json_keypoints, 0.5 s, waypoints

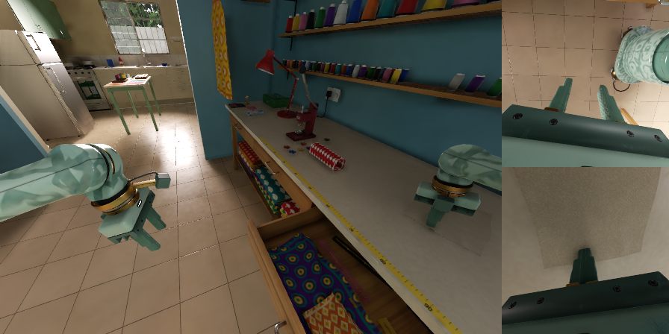R 439 -618 156, -15 -11 -98, -82 -54 19, 0. L 486 166 226, 1 -22 -98, -100 0 -1, 44. Base. Head -10 35. Camera 217 -14 588, 81 -14 -57, -17 -98 0
{"right": {"points": [457.1, -604.0, 273.4, 447.4, -612.3, 153.7, 431.0, -623.1, 157.4]}, "left": {"points": [484.9, 191.6, 343.2, 453.7, 165.7, 225.8, 518.0, 165.7, 226.3]}, "base": [0.0, 0.0, 0.000], "head": [-0.174, 0.612]}

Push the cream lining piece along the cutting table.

{"right": {"points": [478.4, -564.2, 268.1, 468.5, -569.0, 148.2, 450.7, -577.5, 151.7]}, "left": {"points": [485.6, 190.8, 343.1, 454.3, 165.0, 225.7, 518.6, 165.0, 226.1]}, "base": [0.1, -0.1, 0.000], "head": [-0.176, 0.612]}
